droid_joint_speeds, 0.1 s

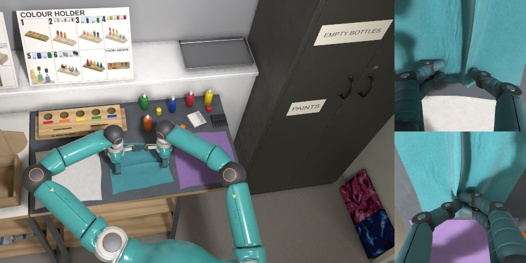R joints 148 15 -100 56 122 -82 44, 530 150 33, 0 1 -100, 93 38 0, 0, tips 0 -4 141, 12 6 144, -12 8 144. L joints 132 97 -91 115 -75 86 -113, 476 325 17, 1 0 -100, -93 -37 -1, 37, tips 0 22 143, 12 -31 146, -12 -32 146. Torso joints 271. Base. Camera -301 22 1526, 56 1 -83, 18 -98 11

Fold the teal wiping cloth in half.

[0.00, -0.01, 0.00, -0.01, 0.00, 0.00, 0.00, 1.00, 0.000, 0.000, 0.000, 0.000, 0.000, 0.000, 0.000, 0.000, 0.000, 0.00, 0.00, 0.00, 0.00, 0.00, 0.00, 0.00, 1.00, 0.000, -0.024, 0.000, 0.000, 0.036, -0.005, 0.000, 0.034, -0.005, 0.000, 0.000, 0.000, 0.00]
